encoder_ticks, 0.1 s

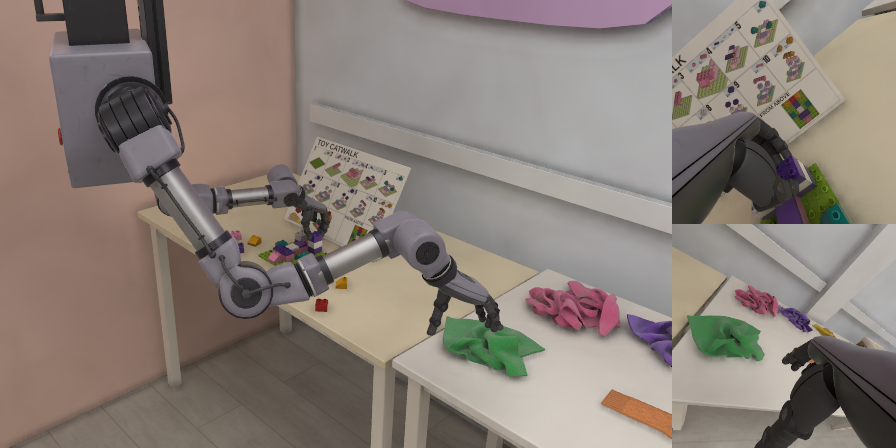R joints 23 23 87 24 -73 -1, 594 -424 195, 0 0 -100, 100 0 0, 96, tips 15 -12 123, 26 105 124, 5 106 125, -16 106 122, -40 102 103. L joints 11 7 78 -7 -53 25, 547 365 46, 2 0 -100, -93 -37 -1, 25, tips 15 -26 124, 22 -67 125, 5 -66 125, -12 -43 56, -28 -40 51. Torso joints 528. Base. Camera -3 -1400 910, 30 86 -41, 95 -33 1
2306,2314,3041,2317,1215,2035,96,15,-12,123,26,105,124,5,106,125,-16,106,122,-40,102,103,2170,2133,2932,1964,1441,2335,25,15,-26,124,22,-67,125,5,-66,125,-12,-43,56,-28,-40,51,528,0,0,2048

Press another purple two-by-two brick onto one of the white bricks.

2305,2315,3044,2318,1214,2036,96,15,-12,123,26,105,124,5,106,125,-16,106,122,-40,102,103,2173,2133,2928,1968,1436,2332,13,15,-25,124,22,-67,125,5,-66,125,-12,-43,56,-28,-40,51,527,0,0,2048
